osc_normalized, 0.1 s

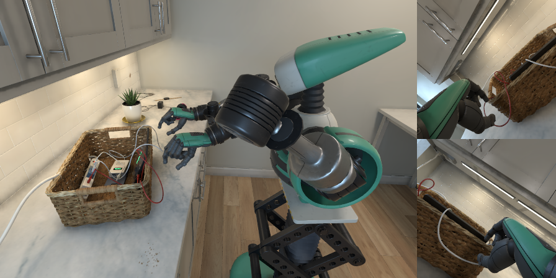R 542 -194 1072, 68 20 -70, 68 19 71, 18, tips 15 24 124, 15 70 125, 6 43 75, -10 40 66, -21 39 59. L 452 80 1091, 49 28 -83, -82 -19 -55, 17, tips 15 -25 124, 15 -69 125, 6 -43 74, -10 -40 66, -22 -39 59. Base. Camera 306 673 1494, 5 -88 -47, -100 -6 1

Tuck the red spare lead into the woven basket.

[-0.002, 0.000, -0.019, 0.000, 0.000, 0.000, 0.63, 0.000, 0.000, 0.000, 0.000, 0.000, 0.000, 0.000, 0.000, 0.000, 0.000, 0.000, 0.000, 0.000, 0.000, 0.000, -0.003, 0.003, -0.030, 0.005, -0.011, 0.007, 0.66, 0.000, 0.000, 0.000, 0.000, 0.000, 0.000, 0.000, 0.000, 0.000, 0.000, 0.000, 0.000, 0.000, 0.000, 0.000, 0.000, 0.000, 0.000]
